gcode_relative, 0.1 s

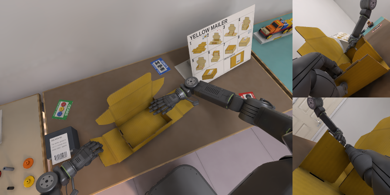R 467 -125 17, -2 63 -78, 11 78 62, 22, tips 40 89 62, 22 118 84, 3 129 85, -14 122 82, -34 103 72. L 468 218 68, 11 -54 -83, -16 82 -56, 4, tips 14 -38 99, 18 -51 103, 4 -59 104, -10 -61 102, -23 -62 92. Base. Camera 245 107 793, 39 -25 -89, -58 -81 -3

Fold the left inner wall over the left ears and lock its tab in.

T1 G91 G1 X0.0 Y0.0 Z0.0 A0.0 B0.0 C0.0 S23.5
T1 M100 (little) -0.7 -1.5 1.5
T2 G91 G1 X-0.9 Y-1.5 Z2.3 A0.5 B0.1 C0.0 S0.0
T2 M100 (thumb) -0.8 3.2 1.5
T2 M100 (index) 0.0 -2.5 0.7
T2 M100 (middle) 0.0 -1.2 0.0
T2 M100 (ring) 0.0 1.1 0.0
T2 M100 (little) 0.0 1.1 0.0
